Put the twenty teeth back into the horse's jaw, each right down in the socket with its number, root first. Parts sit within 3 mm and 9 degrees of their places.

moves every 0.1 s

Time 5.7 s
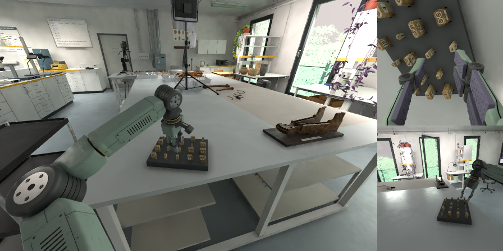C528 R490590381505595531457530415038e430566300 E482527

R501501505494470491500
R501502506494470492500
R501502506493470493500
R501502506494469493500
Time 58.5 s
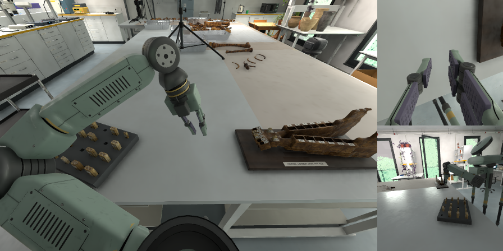C544 R509581333537593501592463487026e421560280 E499543

R440502501501503507500
R440502501500503507500e490495465
R440502500500503506500e494482460
R440502500501504507500e497478460
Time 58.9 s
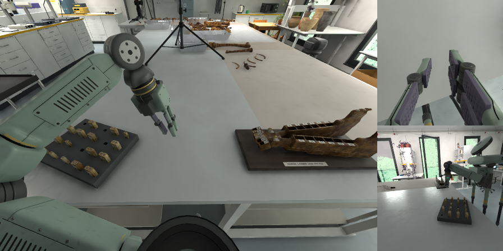C544 R487582333530595500594470483026e417559265 E499543

R441502500501504506500e500479464
R441503501501503506500e500487472
R440503500501503506500e501488475
R440503500501503507500e502489479
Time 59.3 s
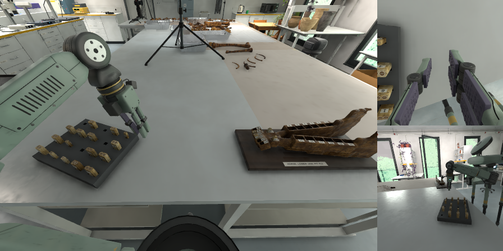C544 R463582333523597500595478478026e417554253 E499543

R440503500500503507500e502492485
R440503501500504507500e500500491
R441504501501504506500e502494492
R440504501501503506500e504488491
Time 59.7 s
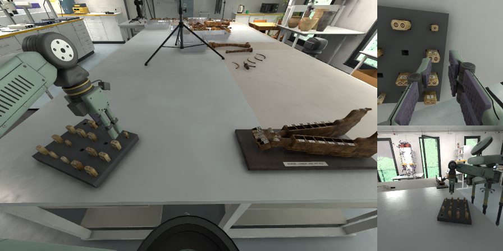C544 R435584333514599500595486472026e418551247 E499543

R442503501501503507500
R441503501500503507500
R441504501500503506500
R443505501500503506500
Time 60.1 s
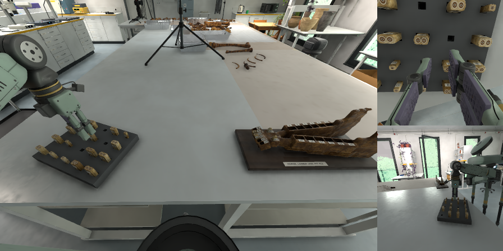C544 R411585333506600500595494468026e418550247 E499543

R445508501500503506500
R456512501500503505500
R468516501
R482513502
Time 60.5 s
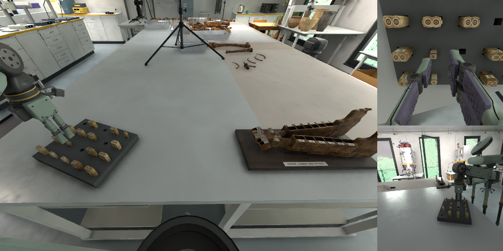C544 R392589333501600499594499465026e417552250 E499543

R493507502
R499502501
hold
hold
